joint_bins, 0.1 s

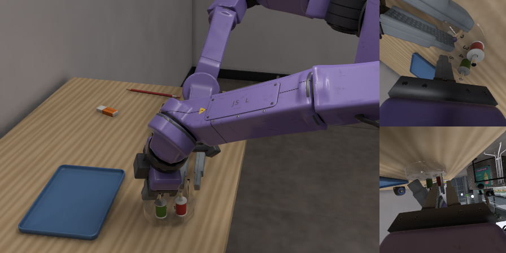R joints 100 76 49 120 148 9 99, 484 -176 58, 48 72 -50, -83 55 0, 20. L joints 100 -21 45 47 -21 -47 45, 556 -201 37, 11 -42 -90, 24 89 -39, 0. Torso joints 733. Camera 754 388 547, -37 -78 -51, -90 43 0

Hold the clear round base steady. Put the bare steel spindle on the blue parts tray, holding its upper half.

128 128 128 128 128 128 128 54 128 128 128 127 129 128 128 0 128
